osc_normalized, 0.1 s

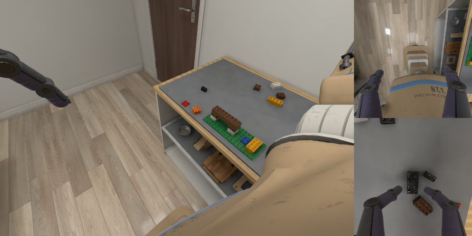R -38 -730 66, 0 0 -100, -99 13 0, 47, tips 0 -32 146, 0 32 147. L 279 51 399, 0 0 -100, 0 -100 0, 126, tips 0 75 146, 0 -74 147. Base. Head -38 48. Camera 86 -52 511, 53 -41 -74, -62 -79 0

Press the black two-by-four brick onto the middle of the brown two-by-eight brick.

[0.000, 0.000, -0.060, 0.000, 0.000, 0.000, 0.26, 0.000, 0.000, 0.000, 0.000, 0.000, 0.000, 0.000, 0.000, 0.000, 0.000, 0.000, 0.000, -1.00, 0.000, 0.000, 0.000, 0.000, 0.000, 0.000, 0.000, 0.000, 0.000, 0.000, 0.000]
